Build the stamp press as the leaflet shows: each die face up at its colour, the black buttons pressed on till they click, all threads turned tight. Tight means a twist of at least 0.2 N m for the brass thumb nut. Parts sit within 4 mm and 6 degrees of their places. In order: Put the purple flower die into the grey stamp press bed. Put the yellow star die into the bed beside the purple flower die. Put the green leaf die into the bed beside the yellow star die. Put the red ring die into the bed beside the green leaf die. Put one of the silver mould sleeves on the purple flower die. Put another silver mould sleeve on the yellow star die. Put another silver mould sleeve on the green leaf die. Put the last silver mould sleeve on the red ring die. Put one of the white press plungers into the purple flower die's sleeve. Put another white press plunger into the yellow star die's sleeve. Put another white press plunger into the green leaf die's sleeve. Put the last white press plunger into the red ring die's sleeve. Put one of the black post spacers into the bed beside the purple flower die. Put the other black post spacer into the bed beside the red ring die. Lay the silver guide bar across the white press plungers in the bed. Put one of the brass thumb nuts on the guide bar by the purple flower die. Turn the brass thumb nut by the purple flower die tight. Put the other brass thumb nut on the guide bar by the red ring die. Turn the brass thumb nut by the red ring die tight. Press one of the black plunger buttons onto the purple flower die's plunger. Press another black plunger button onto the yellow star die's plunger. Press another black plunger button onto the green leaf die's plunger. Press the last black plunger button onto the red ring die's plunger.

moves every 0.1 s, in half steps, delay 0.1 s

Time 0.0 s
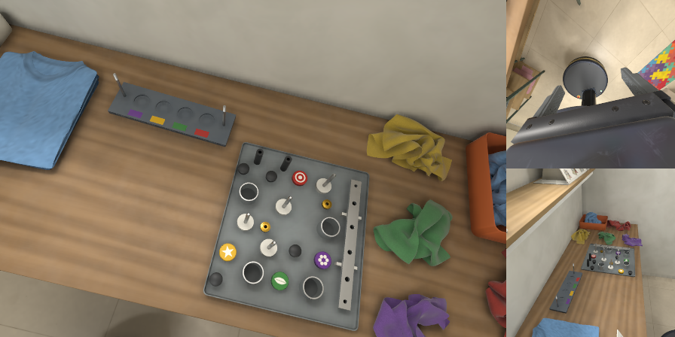C567 R506643163500600499565499424110e431549147

hold
R500494500
R500480500e500482500
R499464498e500464500
R499454498e498456501
R497454499e497458499
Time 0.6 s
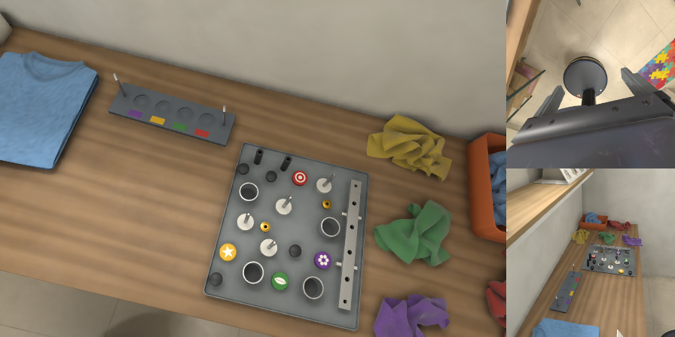C567 R506636163500600499565499424110e430543147

R498458501e500458500
R500474500e505466502
hold
hold
hold
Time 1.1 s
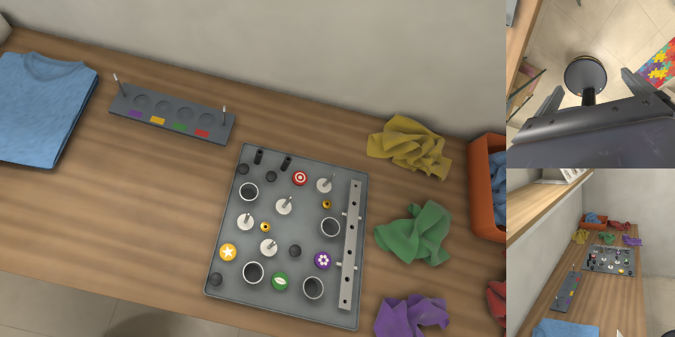C567 R506630163500600499565500424110e431536147

hold
hold
B501500501
B507501505
B515503511
B524505517
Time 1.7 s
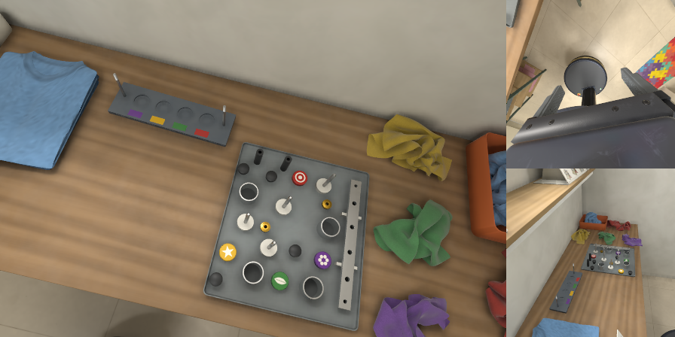C567 R507630165500600500566500425110e432536150

B533506523
B541508529
B547510534
B554511539
B558512542
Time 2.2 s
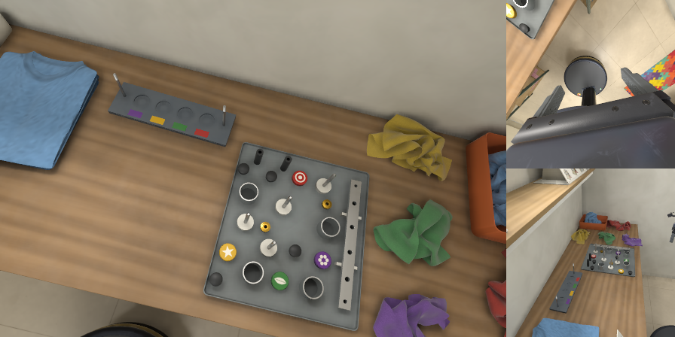C567 R516630195500600500574500433110e444536174

B561513545
B565515548
B567515548
R498500501 B568515549
B567514549
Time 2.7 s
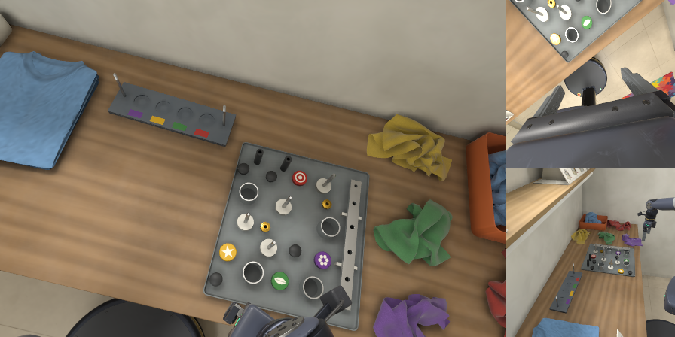C567 R523630239500600499584499445110e454536204

B565514547
B561513544
B557512541
B552511538
B545510533
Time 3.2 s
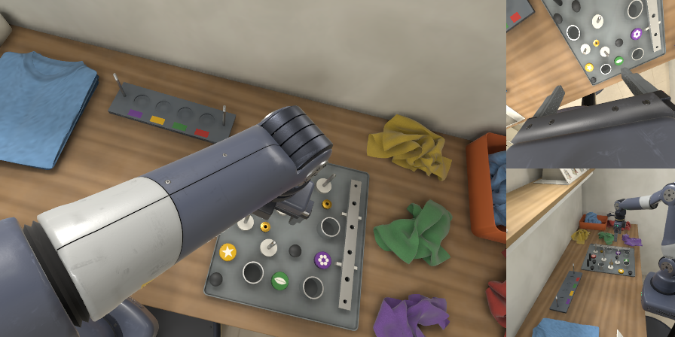C567 R522630294500600499592499462110e461536249

B538508528
B530506522
B521504515
B513502509
hold
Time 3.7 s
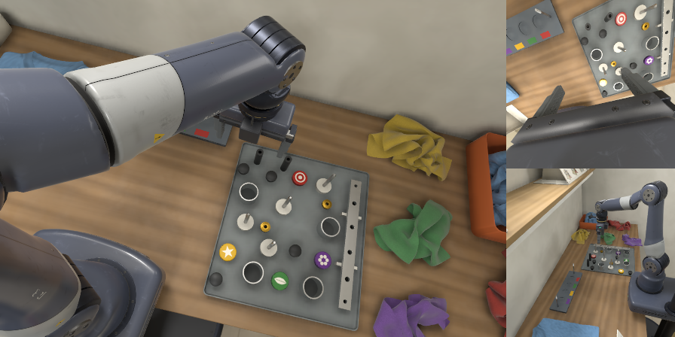C567 R517630318500600499595499470110e461536265

hold
hold
hold
hold
hold
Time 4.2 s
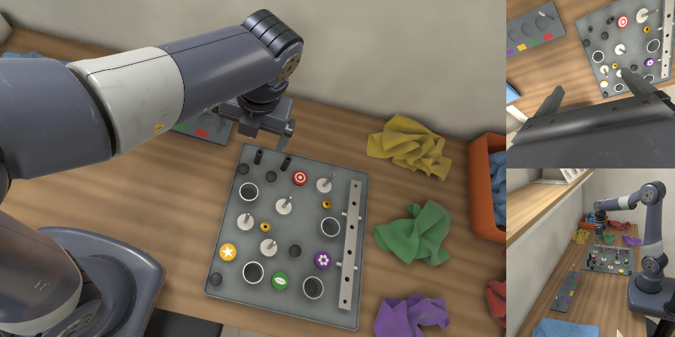C567 R517630318500600500595499470110e461536265

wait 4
R507508492500496500460
R518520482500492500460
R538542465500486500460
R555560449503478501462
R566572439503474501500
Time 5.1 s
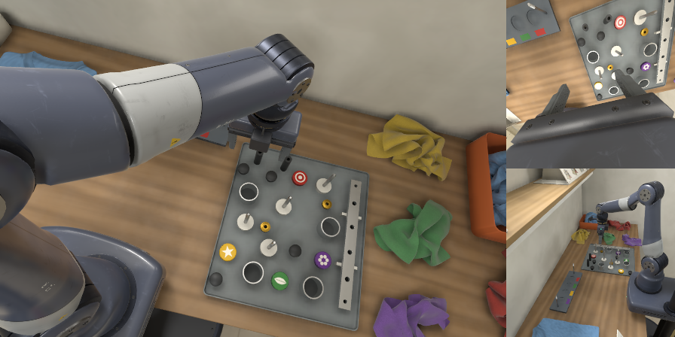C567 R525639311500600500598500481080e467538266

R566576437500472500500
R566576437499472498500
R568576436499472498500
R568576436499472498500
R568576436499472498500
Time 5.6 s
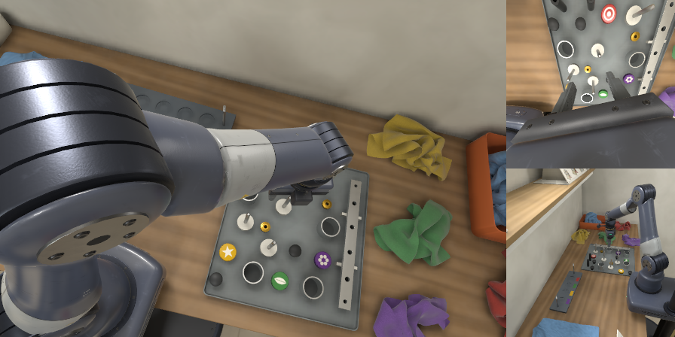C567 R544660294499600500600501508060e486546268

R568576436501472497500
R568576436501470497500
R566574437499472498500
R568576436499472498500
R567574439499472498500
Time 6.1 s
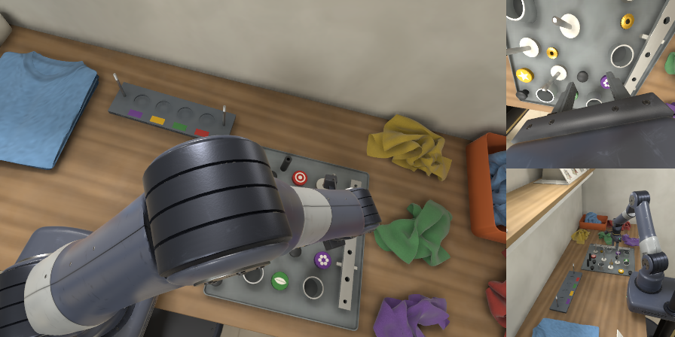C567 R563682277499600501594501534060e507561263

R560568442499474498500
R543550458499482498500
R524526477499490498500
R510508493
hold
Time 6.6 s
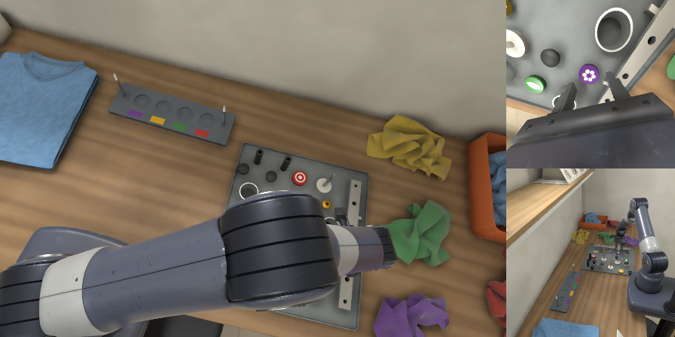C567 R573693267499600500588501548060e517571259

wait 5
R497498499
hold
hold
R498498501
hold
hold
R494500501
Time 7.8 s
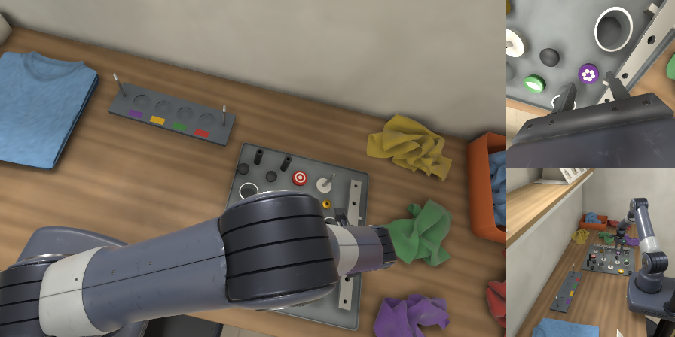C567 R573693267500600500588500548060e517571259

R490506503
R492520502
R496534500
R498534501
R498526501
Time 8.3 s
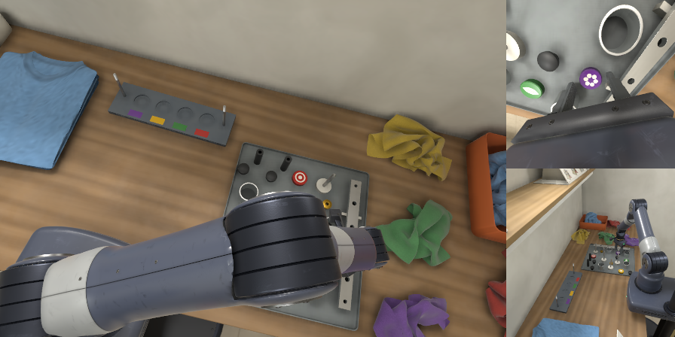C567 R571699268499600500588500548060e519574260

hold
R497504499
hold
R499498498502500499475
R500498500
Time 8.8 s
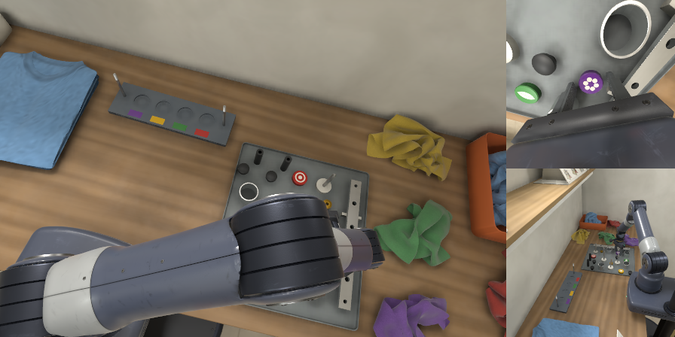C567 R571701268500600501588500548055e520575260

hold
hold
hold
hold
hold
R497498499500500500490
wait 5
R498484501
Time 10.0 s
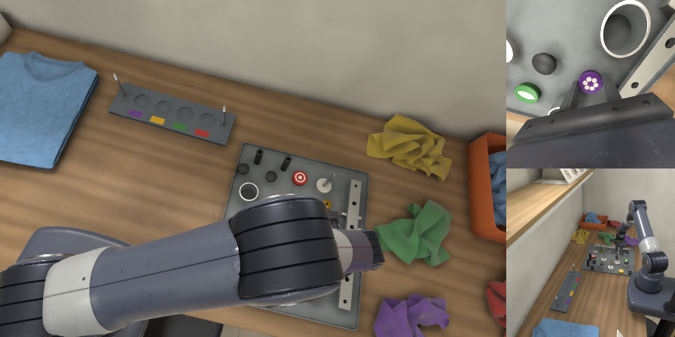C567 R571701268500600501588500548042e520575260

R496464502
R481436516
R463412533
R438404554498498501500
R418410573
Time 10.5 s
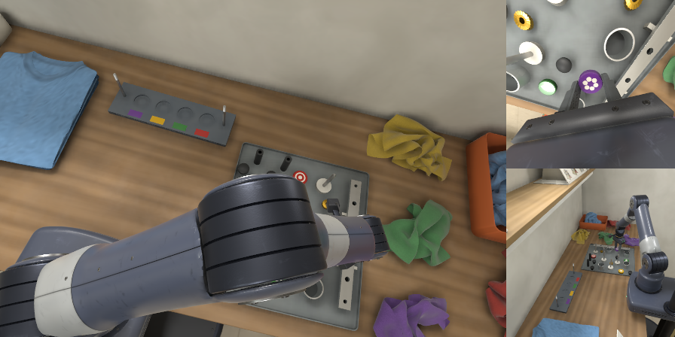C567 R564683275500600500588500548042e508561263

R408436583500498500500
R406464584
R404486585501498502500
R405496587
R407500586
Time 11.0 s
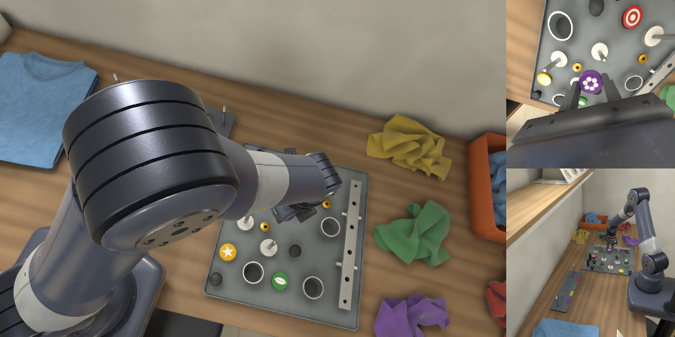C567 R540673295501600500587500549042e492550270

R408500583
R408500583501498502500
R409500585
R410500582
R406500584503498501500
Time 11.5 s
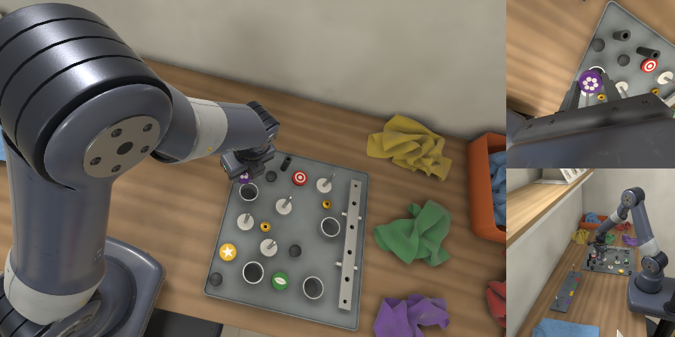C567 R513673321500600500586500550042e477547284

R408500583
R408500583501498502500
R410500582
R409500585
R410500584500498500500
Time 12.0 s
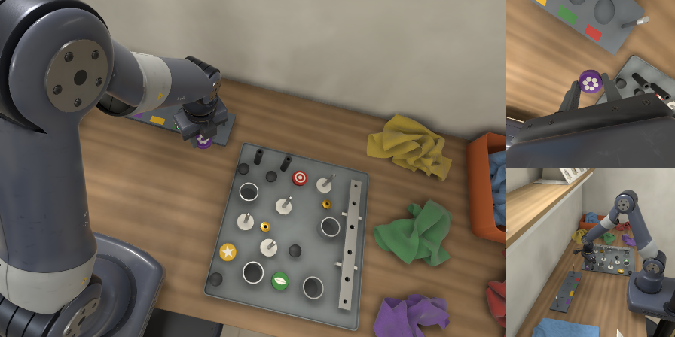C567 R487673343500600500586500552042e465549295

R408500583
R410502582
R410508582501498502500
R410532584
R412556583
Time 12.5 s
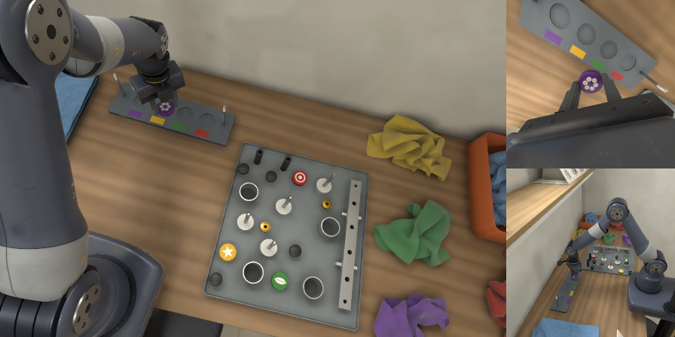C567 R462676366501600499585500553042e453556308

R412572583
R418576576503498501500
R441562552
R466544531
R487522514
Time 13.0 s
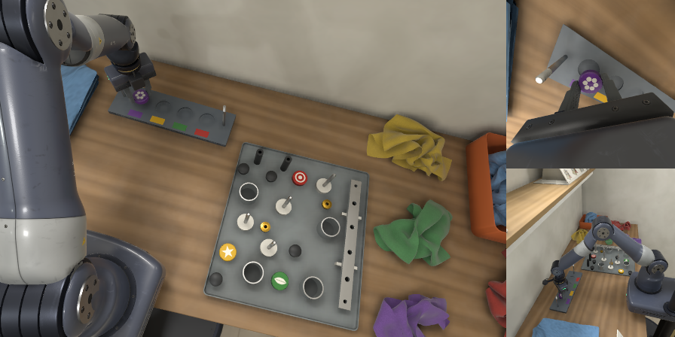C567 R444693383501600500584500554042e443573324

R498506501
hold
hold
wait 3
R503498496
hold
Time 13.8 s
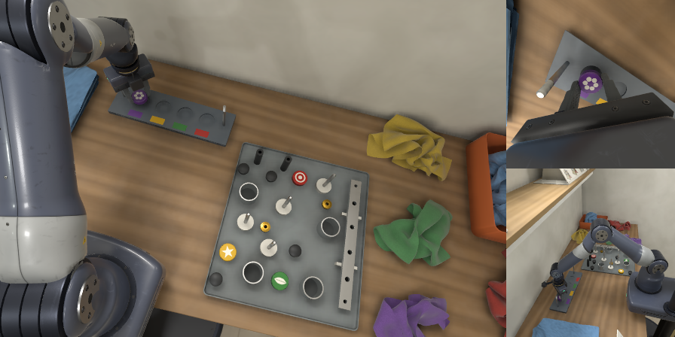C567 R443694383500600500584500554042e443574324

R503498496
hold
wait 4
R500504500
R501508502
R501514502
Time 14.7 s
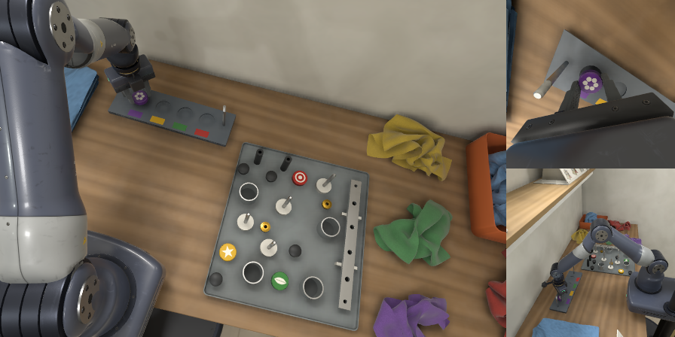C567 R444695384500600500584500554042e443575325

R502516499
R501516497
R501510497
hold
R501500497
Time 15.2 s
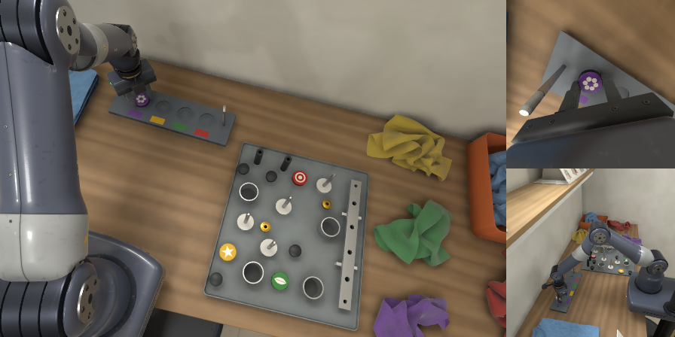C567 R444699384500600500584500554042e443577326

hold
hold
R501498497500500500510
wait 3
R502496499
R501484497
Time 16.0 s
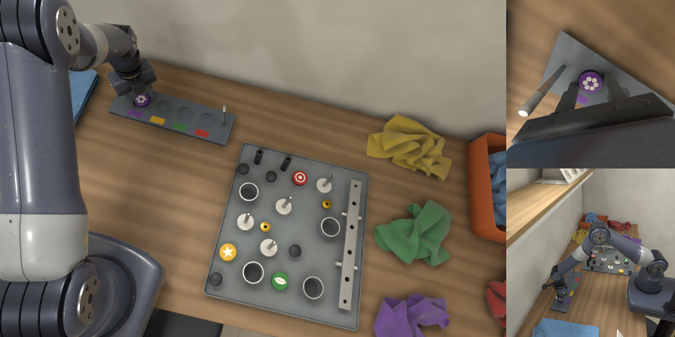C567 R444699384500600500584500554052e443577326

R504470494
R512470476500498500500
R526480455500496500500
R544490428500494500500
R557496406500492500503
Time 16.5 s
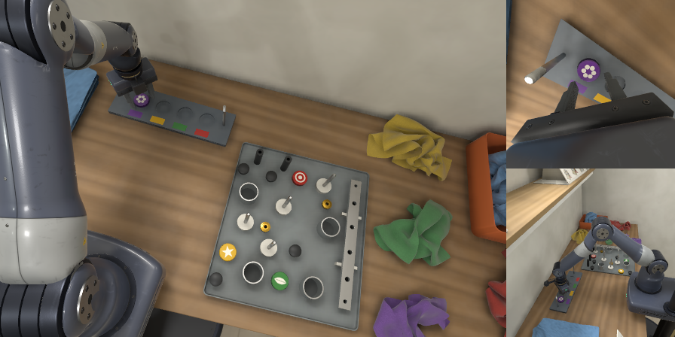C567 R447694379500600500583499555052e445571323

R562498397500490500500
R562498394500490500500
R562498394500492500500
R562498394500492500500
R561500395499490498500
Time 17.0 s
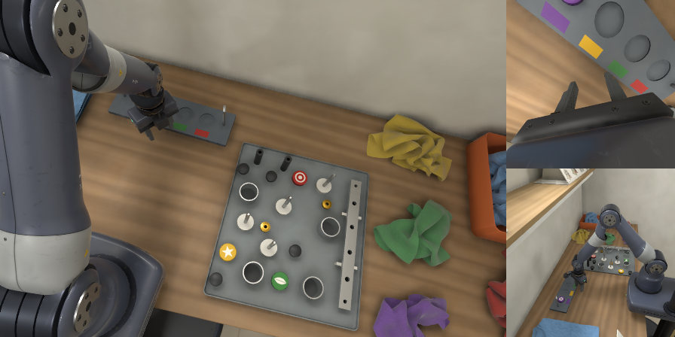C567 R465693349500600501578500563055e458558310

R562500394497490499500
R566500392497490499500
R565500390500490500500
R562500394500490500500
R563498396499492498500
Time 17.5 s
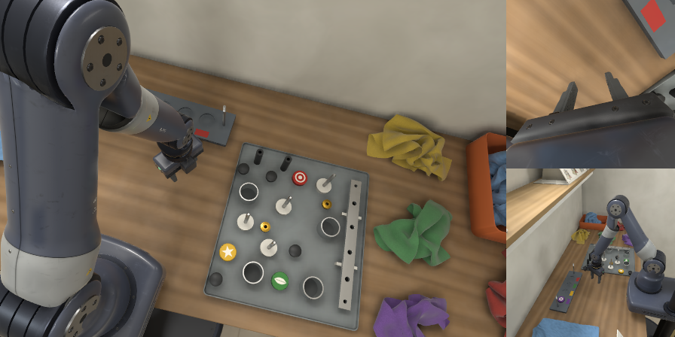C567 R482693320499600501571500570055e473553297

R563500396499492498500
R562500394499490498500
R562500394499490498500
R563500396497492499500
R561500399497492499500
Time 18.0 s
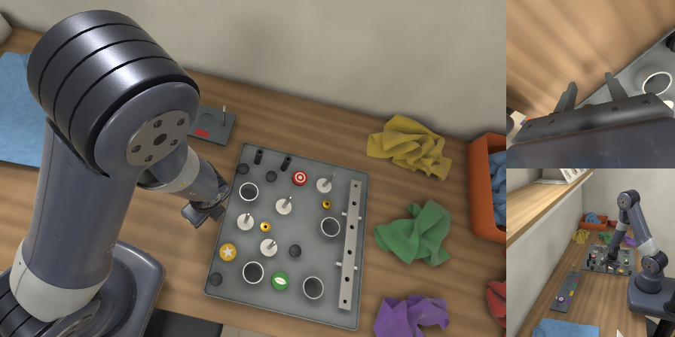C567 R498693294500600501566499575055e486551283

R555500406499492498500
R542500433499494498500
R526500462
R512500485498498501500
hold
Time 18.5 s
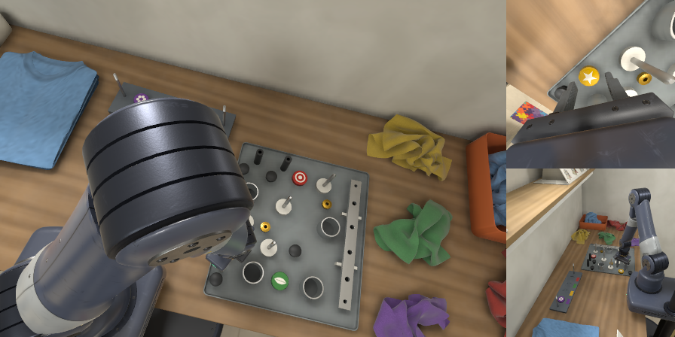C567 R510693273500600501561500579055e495552267

R500500500
R500500500499500498500
hold
hold
hold
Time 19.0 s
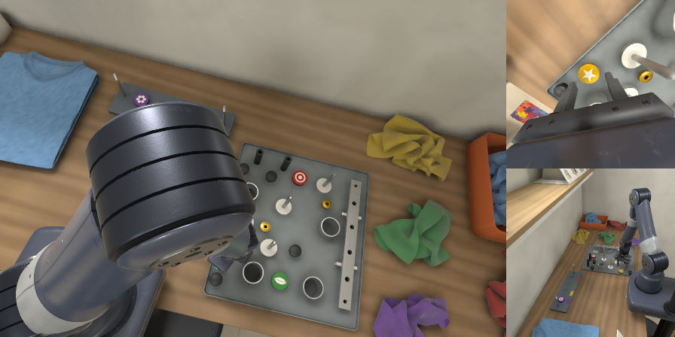C567 R511693273500600500561500580055e495552267

hold
R498500501
hold
R498500501
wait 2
R497498499500484500500
R494498501500468500504
R494498501500462500500
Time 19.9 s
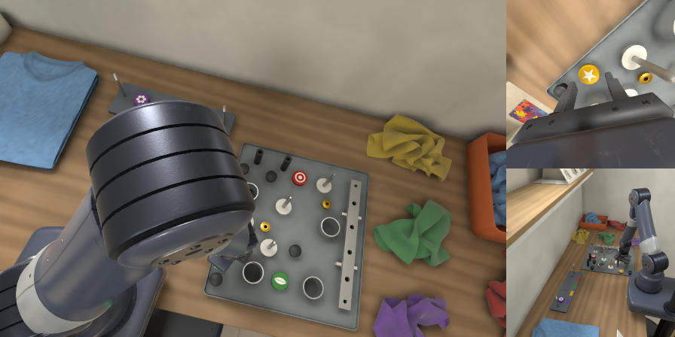C567 R510693273500600500554500584055e495552268

R494498501500464500500
R496498500500478500500
hold
hold
R500500500
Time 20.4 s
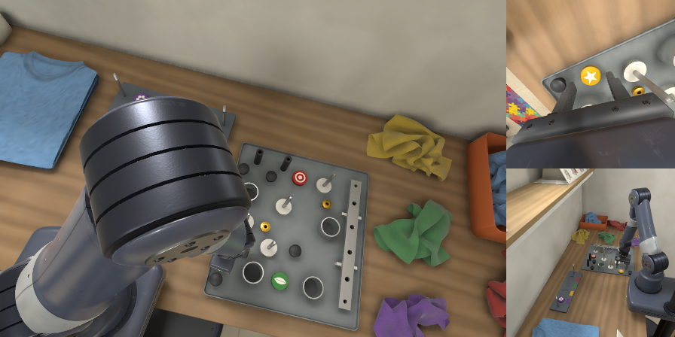C567 R509693273500600500535500594059e495551268

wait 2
R501514497
R501530497
R502536499
R500532500
R500520500
hold
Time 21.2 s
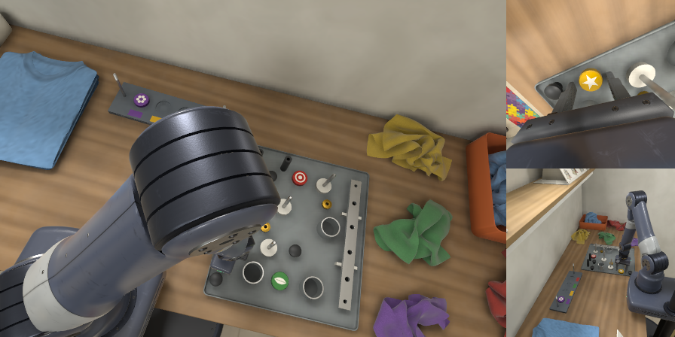C567 R509701273500600500535500594059e502558271

hold
R497498499500500500475
hold
R500500500
hold
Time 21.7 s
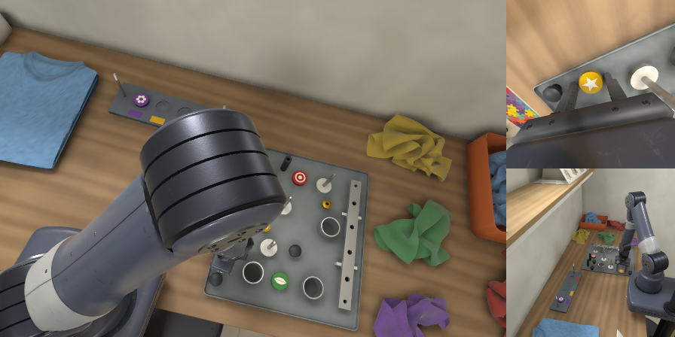C567 R509701273500600500535500594044e502558271

hold
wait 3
R500482500
R498468501
R494466510
R488474524500504500500
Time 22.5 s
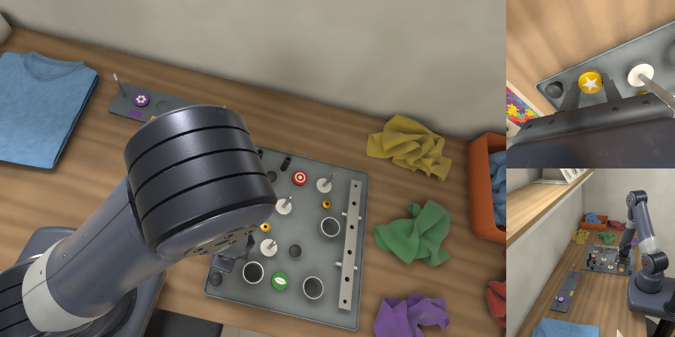C567 R509698273500600500535500594043e499555270

R472486559500512500500
R457496592500518500500
R450500609501520502500
R447500612503520501500
R447500615503522501500
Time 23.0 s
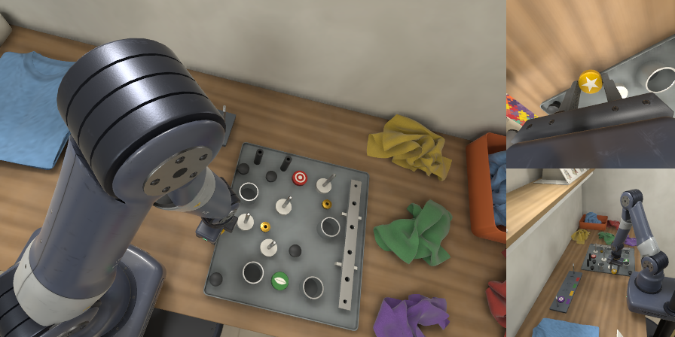C567 R500694295500600499548500588043e485553286

R445500616501522502500
R445498616501522502500
R447498615503522501500
R447500615503522501500
R446500618501522502500
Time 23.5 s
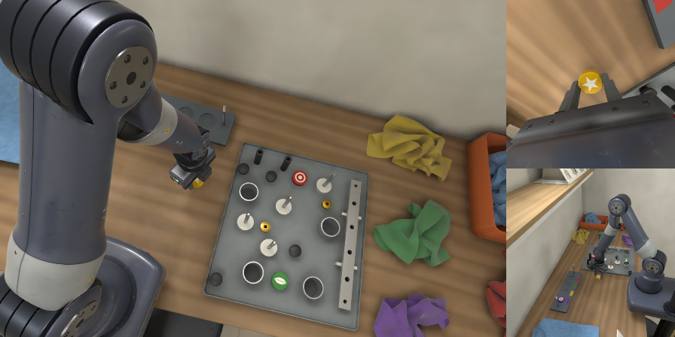C567 R486694323501600500563500577043e473555300

R446500618501522502500
R445498620501522502500
R447498617501522502500
R448500614502522499500
R447500612502522499500
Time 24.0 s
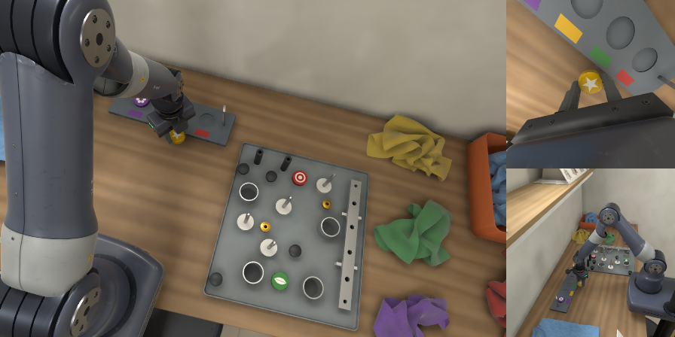C567 R470694358500600500579500561043e458565316

R450498604501520502500
R466498574501514502500
R483498540503508501500
R493498517
hold
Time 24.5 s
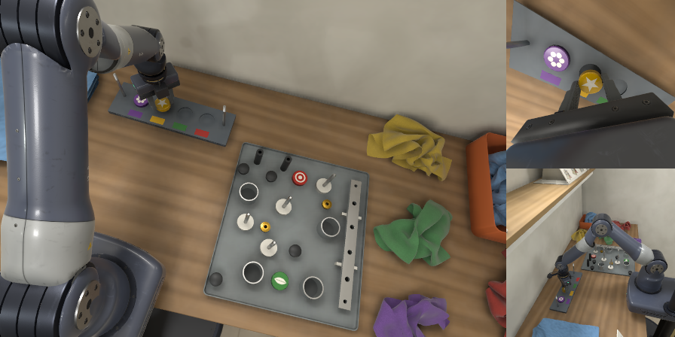C567 R460694379500600500587500549043e453572323

R501498497500500500500
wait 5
R503498496
hold
R501498497
hold
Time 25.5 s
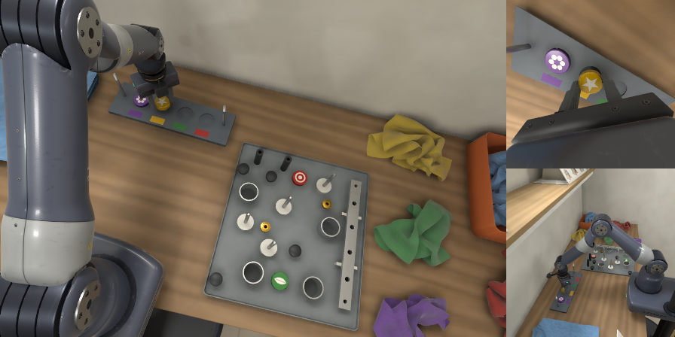C567 R460694379500600500587500549043e453572323

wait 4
R501504497
R501510497
R501514497
R499516498
R499516498
R501512497
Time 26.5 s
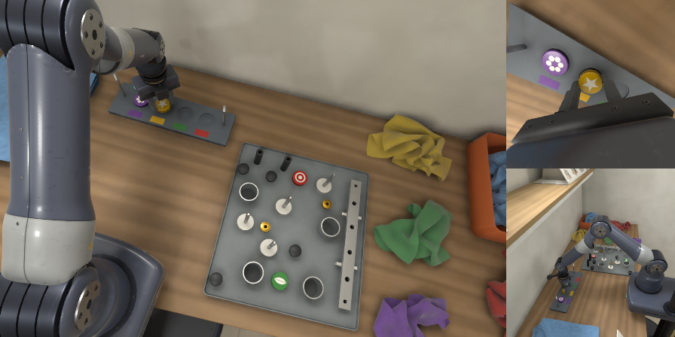C567 R460698379500600500587500549043e453575324

hold
R501500497
hold
hold
R501498497500500500510
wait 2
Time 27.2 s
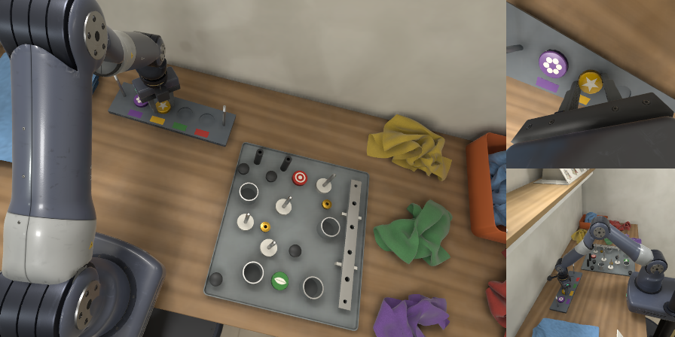C567 R460699379500600500587500549049e453575325

hold
R499490498
R499476498
R509450486
R521422467
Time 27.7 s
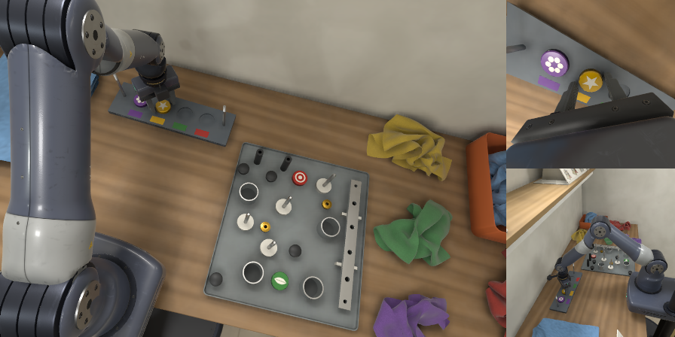C567 R460696379500600500587500549053e453571322

R539406440500498500500
R556402415
R565414399500498500507
R568438396
R569462393498498501500
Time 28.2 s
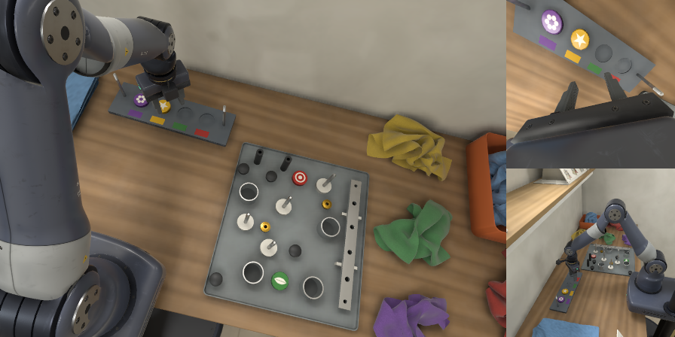C567 R471674361500600501586499550056e457553304

R570484392
R570498395499498498500
R570502395499498498500
R569500393
R570500395497498499500
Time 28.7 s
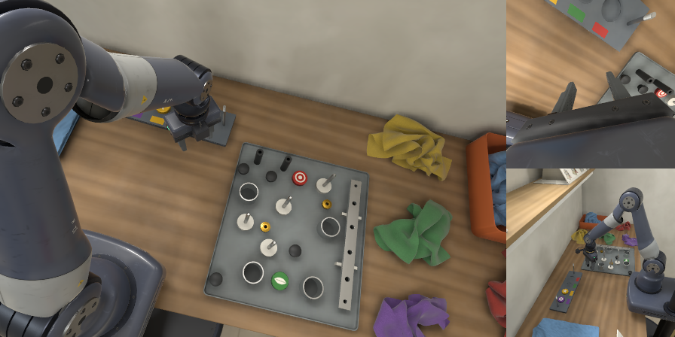C567 R492669330500600501585500552060e466543283

R571500394497496499500
R570502395
R569500393499498498500
R570500395
R570500395499498498500
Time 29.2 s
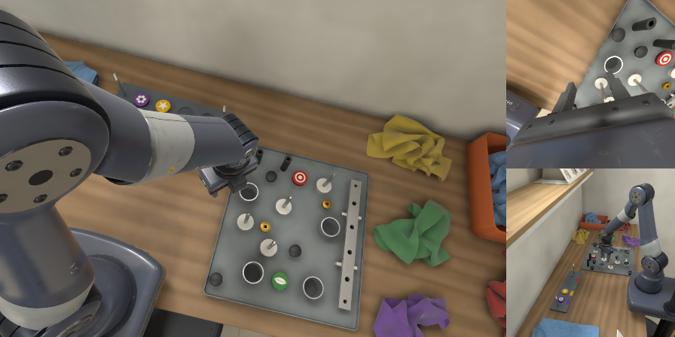C567 R511669301500600500584500554060e474541270

R570500395
R570506395499498498500
R571514394499496498500
R570532395
R571558396497498499500
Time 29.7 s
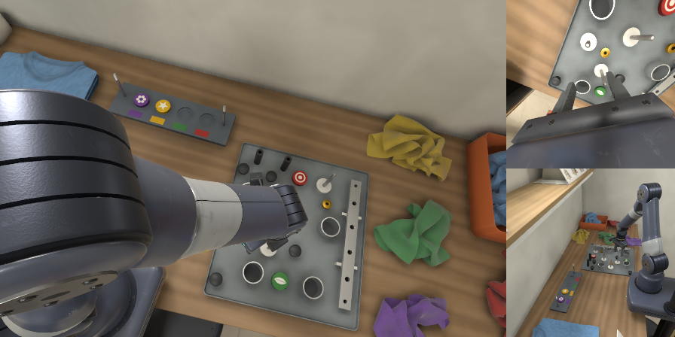C567 R528670276500600501583499556060e482542260

R562576410
R545580434
R526572459499498498500
R511556483
R503534496
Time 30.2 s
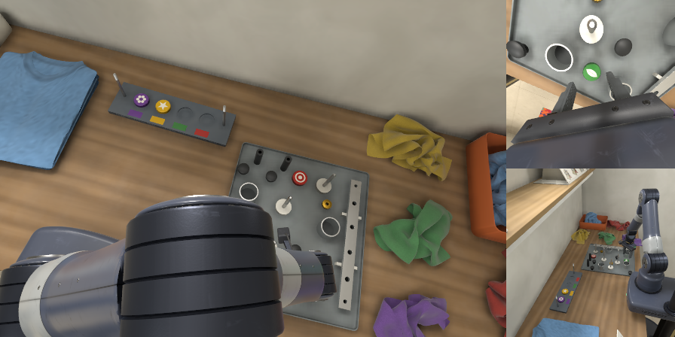C567 R542690255500600501582500557060e505557252

R498514501
hold
hold
hold
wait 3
R499500503
